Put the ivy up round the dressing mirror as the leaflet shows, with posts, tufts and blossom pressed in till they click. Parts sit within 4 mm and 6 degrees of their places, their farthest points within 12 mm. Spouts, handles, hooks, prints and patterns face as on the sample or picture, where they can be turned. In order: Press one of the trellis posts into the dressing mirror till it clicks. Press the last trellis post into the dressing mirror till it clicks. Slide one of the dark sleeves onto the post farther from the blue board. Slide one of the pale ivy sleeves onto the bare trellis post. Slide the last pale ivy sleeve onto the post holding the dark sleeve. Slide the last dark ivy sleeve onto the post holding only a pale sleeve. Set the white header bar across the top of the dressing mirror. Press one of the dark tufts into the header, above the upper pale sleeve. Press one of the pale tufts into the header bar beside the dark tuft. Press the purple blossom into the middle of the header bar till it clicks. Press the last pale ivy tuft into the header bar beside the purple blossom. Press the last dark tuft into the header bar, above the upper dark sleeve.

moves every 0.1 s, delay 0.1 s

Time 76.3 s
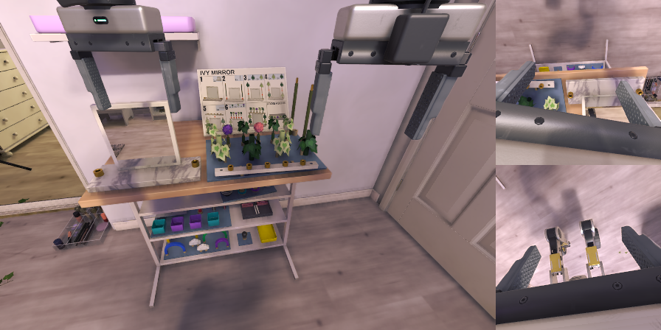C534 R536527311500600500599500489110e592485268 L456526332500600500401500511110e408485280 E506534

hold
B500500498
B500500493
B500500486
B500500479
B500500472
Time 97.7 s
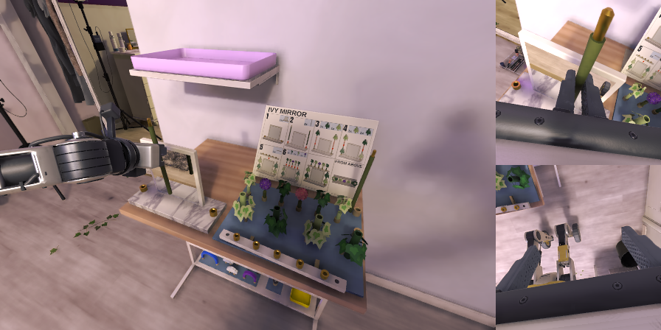C535 R601527282500600500593500464110e618499218 L440568365511545588599499488010e378534275 E521535

L451512520500497500500e496503481
L454512527e499503494
L461512533500498500500e502500508
L467513536500497501500
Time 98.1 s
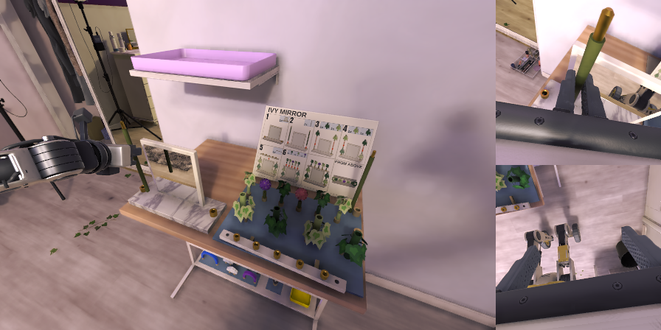C535 R601527282500600500593500464110e618499218 L420574375508545589600499491010e376536267 E521535

L474512534
L481511528500498500500
L487510520
L491510513
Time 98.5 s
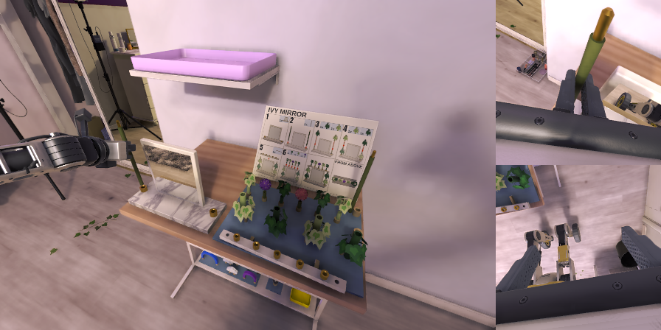C535 R601527282500600500593500464110e618499218 L409579388505545589600500494010e378535275 E521535

L495506507
L499502502
hold
hold
L500504499
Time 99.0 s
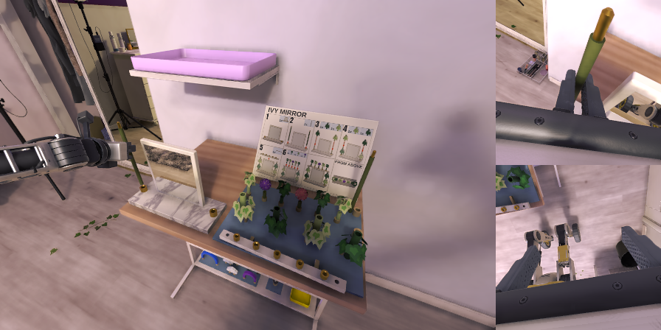C535 R601527282500600500593500464110e618499218 L407581391505545589600500494010e379534278 E521535

L501507499
L501507500499500500500
L500506500
L500506500
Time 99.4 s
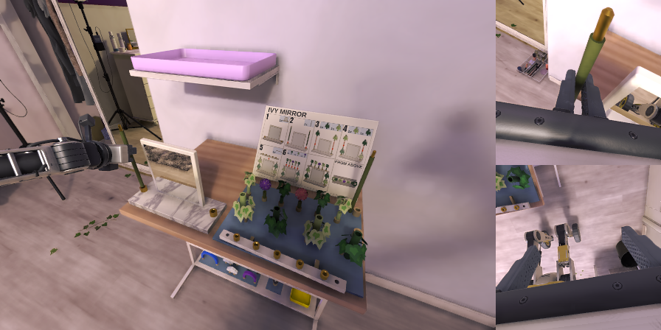C535 R601527282500600500593500464110e618499218 L408583391505546589600500494010e379535278 E521535

L500507500
L500508500
L500511499
L500514499498500500500
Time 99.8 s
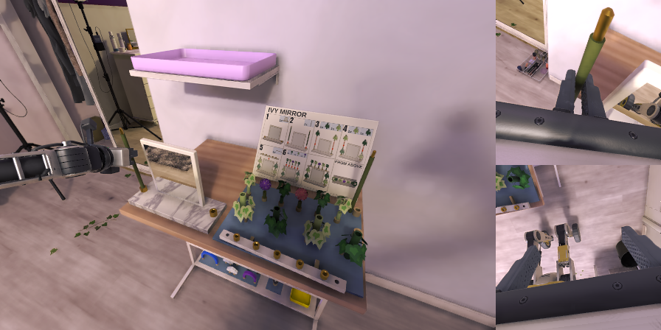C535 R601527282500600500593500464110e618499218 L407586391505545589600500494010e380535279 E521535

L498517498496500500500
L497522497495499500500
L497526497494499501500
L496529497493499501500
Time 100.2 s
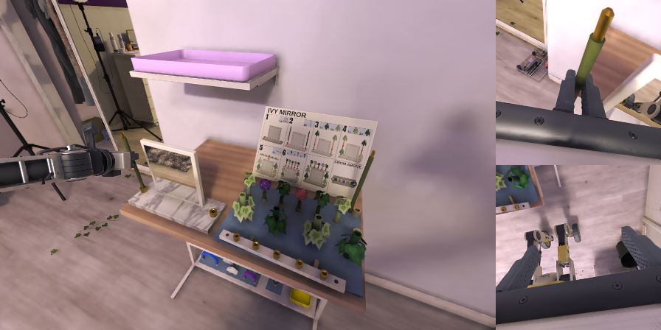C535 R600527282500600500593500464110e618499218 L407588392505545589600500494010e380535282 E521535

L496530496
hold
L497529497
L498521498495500500500
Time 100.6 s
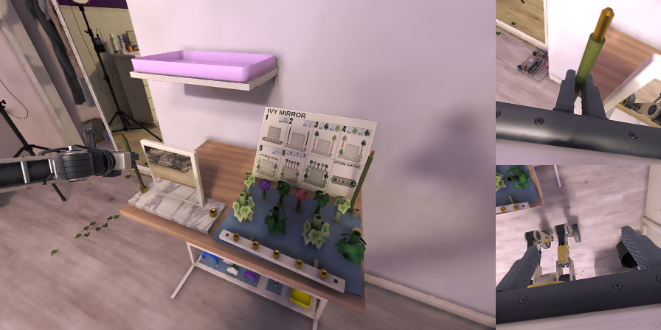C535 R600528282500600500593500464110e618500219 L407588392505546589600500495010e380535282 E521535

L499512498497500500500
L500506499498500500500
L500502499499500500500
L500501499
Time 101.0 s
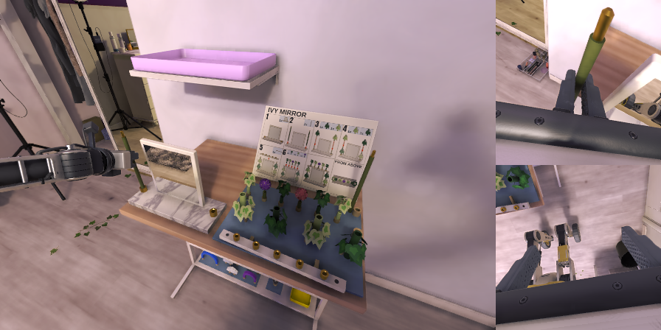C535 R601527282500600500593500464110e618499218 L407588391505546589600500495010e380535280 E521535

hold
hold
L501501500500500500522
hold
L500501500
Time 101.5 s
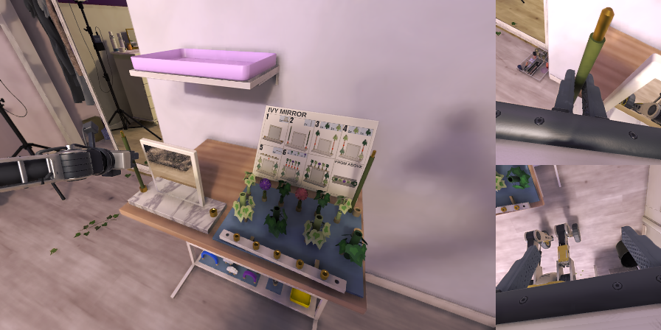C535 R601527282500600500593500464110e618499218 L407588391505545589600500495026e380535280 E521535

hold
hold
hold
L500494491
L500489481
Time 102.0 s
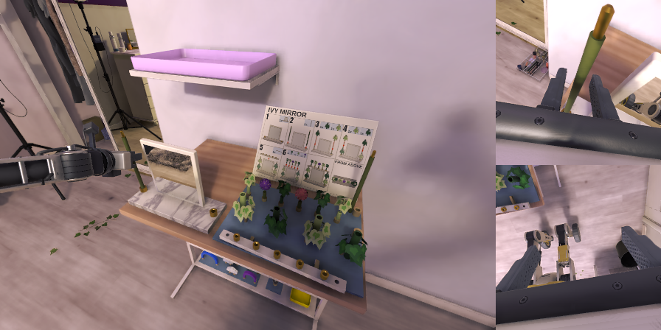C535 R601527282500600500593500464110e618499218 L408588390505546589600500495032e380535280 E521535

L503487477500502500500
L508489478500503500500e494501478
L518491476500504500500e495504480
L529492473500505500500
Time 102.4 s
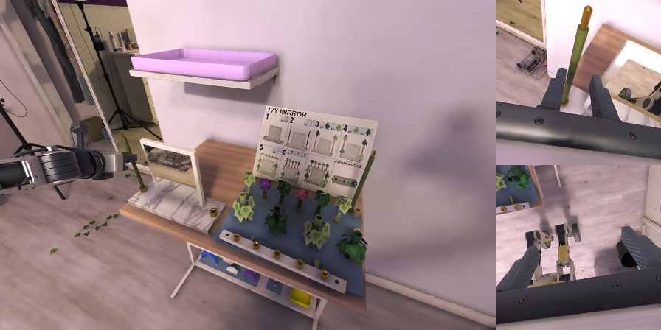C535 R601527282500600500593500464110e618499218 L410583381507546589600500492032e377534271 E521535

L540494474500506500500
L547496476500507500500
L551498480500507500500
L553500482500507500500
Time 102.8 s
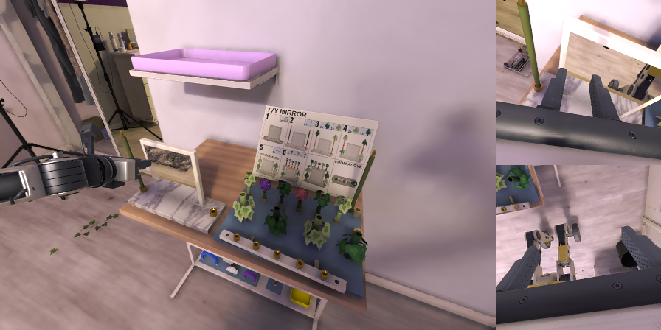C535 R601527282500600500593500464110e618499218 L428580369515546588599500483032e376535267 E521535

L554501484500507499500
L554501486500507499500
L555502487500508500500
L555503488499508500500
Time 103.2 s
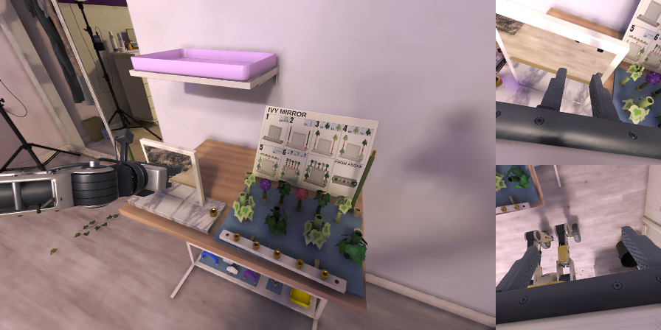C535 R601527282500600500593500464110e618499218 L451580363524545586596500473032e379535277 E521535

L555503490500507500500e523498543
L556502491500507500500e529498545
L556502493500507500500e533497544
L555503494500507500500
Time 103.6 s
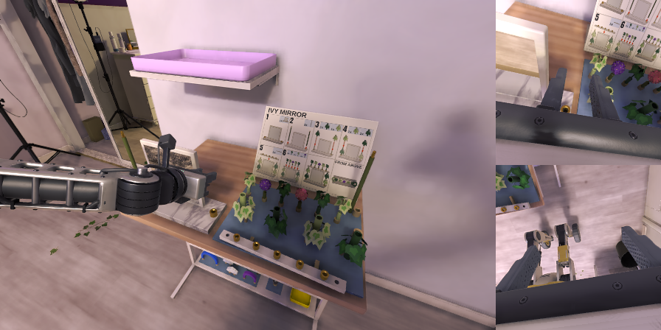C535 R601527282500600500593500464110e618499218 L479582358535546582592500461032e392534299 E521535

L555503496500507500500
L555504498500507500500
L556503500500507500500
L556504500500507500500
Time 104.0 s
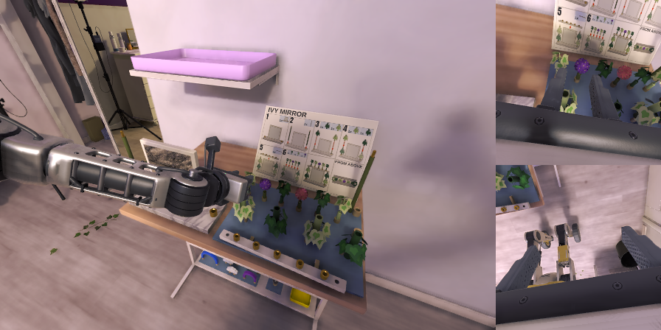C535 R601527282500600500593500464110e618499218 L500583357542545579588500453032e406534311 E521535

L555504502500507500500
L555504503500507500500e546499518
L555503503500508500500
L555503502500508500500
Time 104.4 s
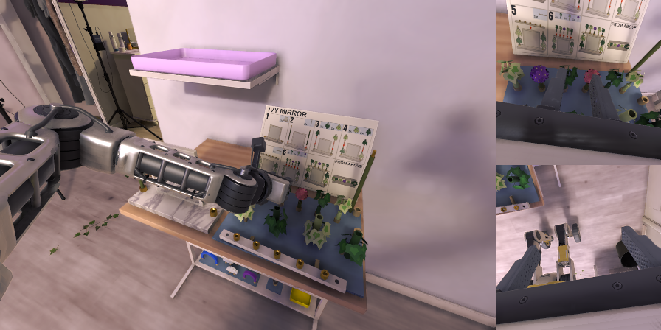C535 R601527282500600500593500464110e618499218 L527584358551546573582500443032e431535323 E521535

L555503501500507500500
L555504501500507500500
L555504499500507500500
L554503498500507500500
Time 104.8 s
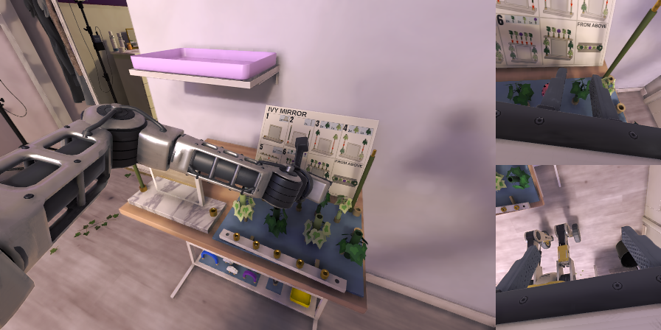C535 R601526282500600500593500464110e618499218 L548586359557546568576500435032e446536325 E521535

L551503498500507499500
L546504499500506499500
L537504502500505500500
L528503505500504500500
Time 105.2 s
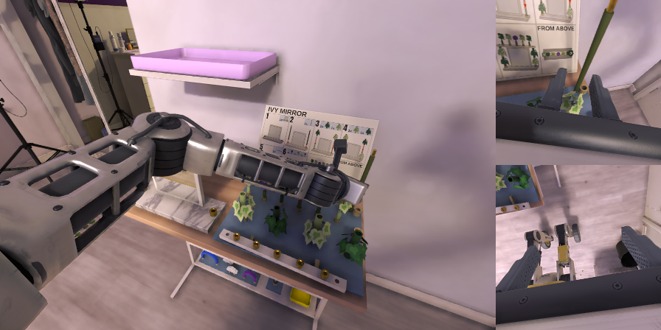C535 R601526282500600500593500464110e618499218 L570587358564545562570500429032e465539323 E521535

L514502504
L504501501
hold
hold
L506502508
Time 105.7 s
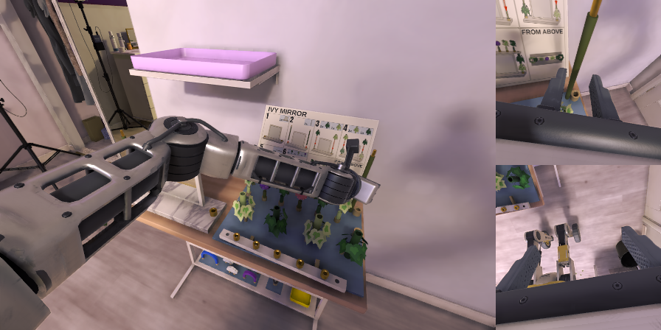C535 R601526282500600500593500464110e618499218 L576588359565545561568500427032e472540321 E521535

L512504514
L515505515
L515505515
L513504513
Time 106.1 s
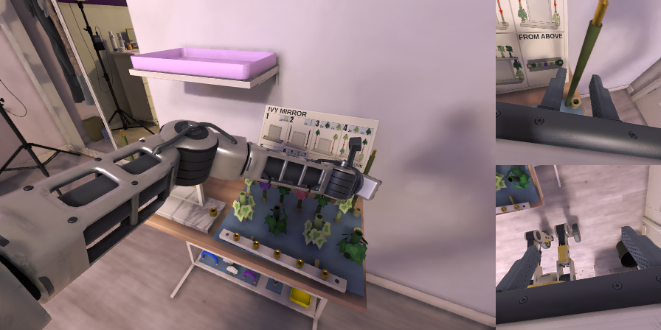C535 R601527282500600500593500464110e618499218 L580589364565545561568500427032e477541319 E521535

L509503510
L504501505
hold
L500500500
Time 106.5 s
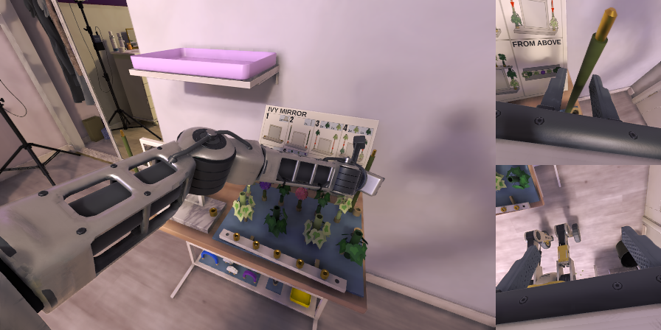C535 R601526282500600500593500464110e618499218 L584591368565545561568500427032e482543316 E521535

hold
L500500500500500501475
hold
hold
hold
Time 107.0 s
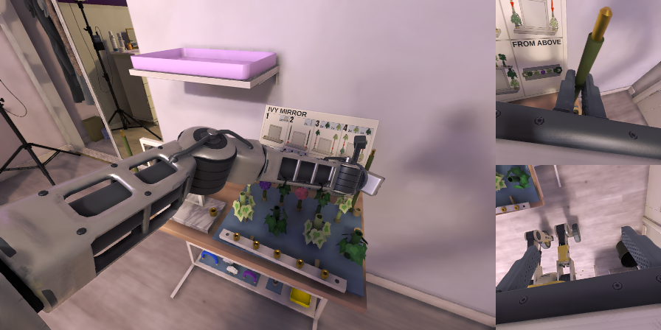C535 R601526282500600500593500464110e618499218 L584591368565546561568500427010e483542316 E521535

hold
L500500500500500499496
hold
L500500500
hold
L500499500
L500492500
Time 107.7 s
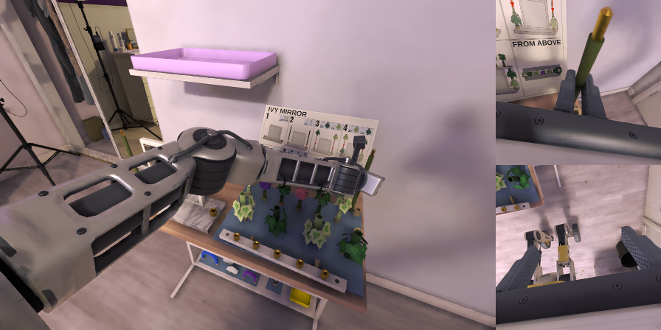C535 R601526282500600500593500464110e618499218 L584591368565545561568500427010e482543316 E521535

L500484500
L498478501
L494475502500499501500
L487470503
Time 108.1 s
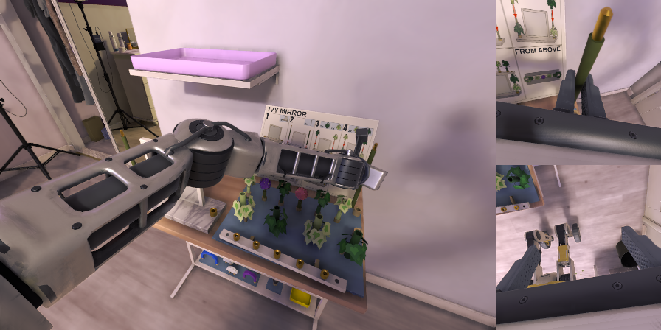C535 R601527282500600500593500464110e618499218 L584585368565545561568500427010e481538317 E521535

L480466505500499500500
L472463506500499499500e469469510
L465463506500498500500e465469509
L458468503e458474508
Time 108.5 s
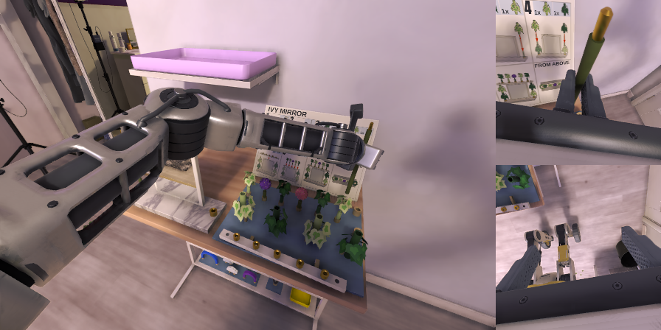C535 R601527282500600500593500464110e618499218 L575571370564545562569500428010e472527321 E521535

L454474500500498500500e454480506
L450481497e450484503
L448487494500498500500
L447492493
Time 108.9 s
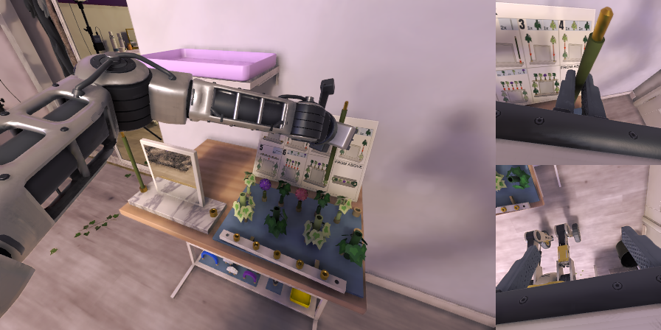C535 R601527282500600500593500464110e618499218 L556559370562545564571500430010e452518323 E521535

L447495493500498500500
L446498493
L445500493500498501500
L445502494
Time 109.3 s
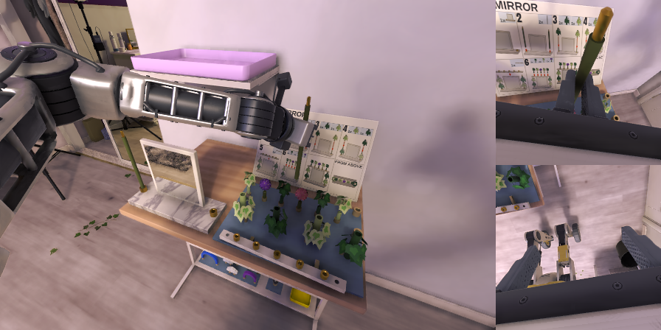C535 R601527282500600500593500464110e618499218 L533556367561545565573500432010e429517320 E521535

L446504496500498500500
L446508497
L447511497500499500500
L449517496500498500500
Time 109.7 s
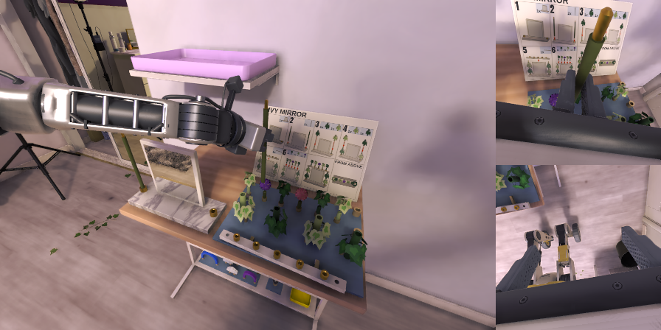C535 R601527282500600500593500464110e618499218 L509558364559545567575500434010e407520311 E521535

L451523497
L455529497500498501500
L460531498
L468530498500499500500
